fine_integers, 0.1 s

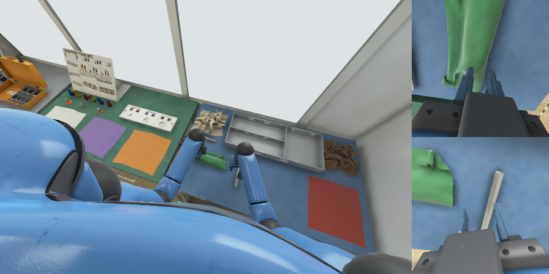R 428 -56 57, -1 0 -100, 34 -94 0, 48. L 433 166 63, 0 -1 -100, -100 2 0, 26. Base. Camera 95 20 896, 49 15 -86, 29 -96 0
42830,-5573,5689,30938,5372,-88,4843,43287,16635,6275,21913,-22467,130,2593,0,0,0

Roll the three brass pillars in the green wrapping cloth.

43033,-4477,5761,30534,7670,-106,5243,43449,17517,6246,21925,-22469,120,3293,-5,-11,-1
